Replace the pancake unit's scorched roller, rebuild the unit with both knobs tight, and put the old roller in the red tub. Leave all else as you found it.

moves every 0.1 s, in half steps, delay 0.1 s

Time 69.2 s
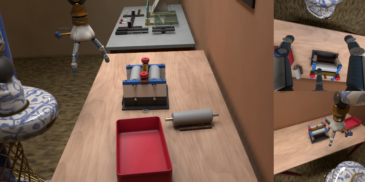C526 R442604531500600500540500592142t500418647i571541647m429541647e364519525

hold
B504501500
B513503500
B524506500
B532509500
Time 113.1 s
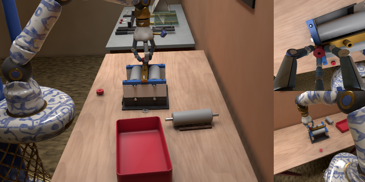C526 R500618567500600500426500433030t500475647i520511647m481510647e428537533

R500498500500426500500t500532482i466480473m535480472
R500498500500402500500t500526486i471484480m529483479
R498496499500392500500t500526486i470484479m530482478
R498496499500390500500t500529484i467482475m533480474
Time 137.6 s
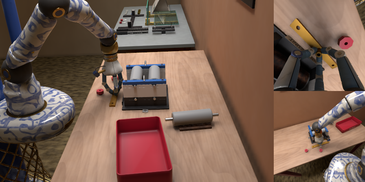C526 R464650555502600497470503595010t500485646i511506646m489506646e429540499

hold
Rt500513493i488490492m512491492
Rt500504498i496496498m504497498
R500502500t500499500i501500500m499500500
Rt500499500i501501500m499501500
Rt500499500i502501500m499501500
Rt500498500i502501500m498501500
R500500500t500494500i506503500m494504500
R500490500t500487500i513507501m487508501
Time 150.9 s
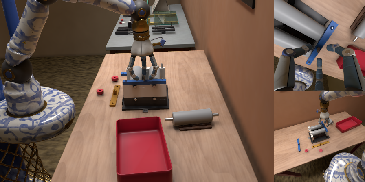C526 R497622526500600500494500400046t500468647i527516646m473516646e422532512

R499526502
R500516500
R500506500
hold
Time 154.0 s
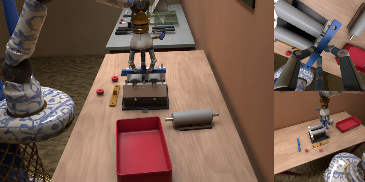C526 R497613526500600500494500400025t500482650i519511648m481511648e419531512

R495484518
R489482546
R483486570503500499500
R477490590
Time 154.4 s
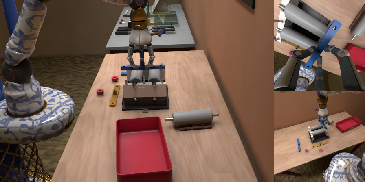C526 R495610534500600501494501400025t500482650i519511648m481511648e418530515

R475496601503500499500
R473502607
R474504609503500499500
R472504608
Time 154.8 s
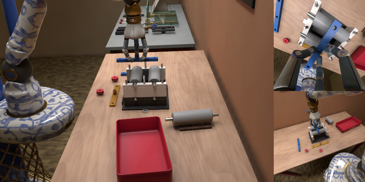C526 R490610556501600502494502400025t500482650i519511648m481511648e417529522

R473506607503500499500
R473508607e515510529
R474508605504500501500
R474510605
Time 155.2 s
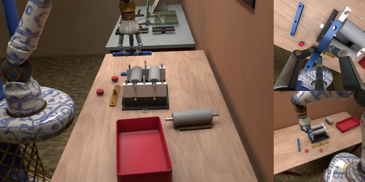C526 R484612579501600503494503400025t500482650i519511648m481511648e420531529

R473514607503500499500
R474520605504500498500
R475524601
R476530599
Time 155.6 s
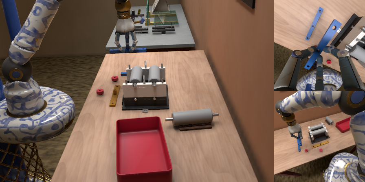C526 R478616601501600504494505400021t500481650i516510647m485511646e424536539

R475538596503500499500
R477548590
R478556584504500498500
R483568573
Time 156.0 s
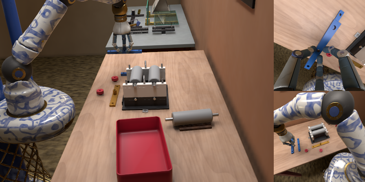C526 R474626620501600505494505400021t500481650i516510647m485511646e428543551

R484578561503500499500
R490584544e523544534
R494584527503500499500
R497570512
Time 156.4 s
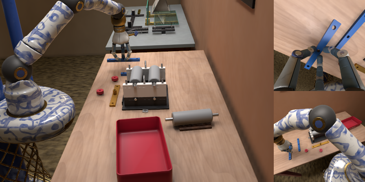C526 R471641630501600506494506400021t500481650i516510647m485511646e431550559

R497552505
R500534500
R501522498
hold
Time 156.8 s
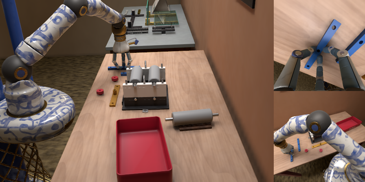C526 R471651631502600507494507400021t500481650i516510646m485510646e434555562

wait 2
Rt500511495i501500500m498500500
R500504500t500499500i499500500m501500500
Ri501500500m499500500
Rt500498500i502499500m498499500
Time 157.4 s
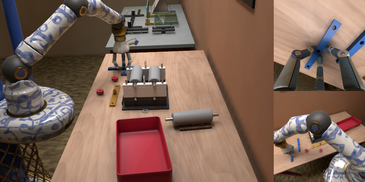C526 R471651631502600507494507400023t500480650i516512646m485512646e434556562

Rt500498500i503500500m497500500
R499500497t500498499i503501500m497501500
R499488497t500491498i509504501m490504501
R499472497500498500500t500487497i513506501m487506501
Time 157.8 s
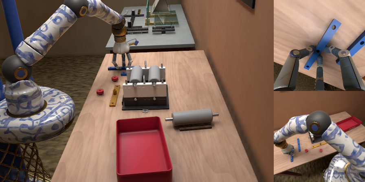C526 R471651631502600507494507400032t500475649i520513646m480513646e434555561

R501446496500496500500t500486497i515508500m484508500
R503422488500494500500t500487499i516508500m484508500
R508410467498482499500t500487500i516509500m484509500
R515412445497470498500t500489500
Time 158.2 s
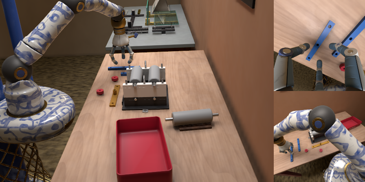C526 R472636628502600507500507400072t500457647i538522647m461522647e431549557

R520424422497458498500i505503500m495503500e495458435
R523436407496452499500i500500499
R527450398496446499500m501499500
R526460395496442499500
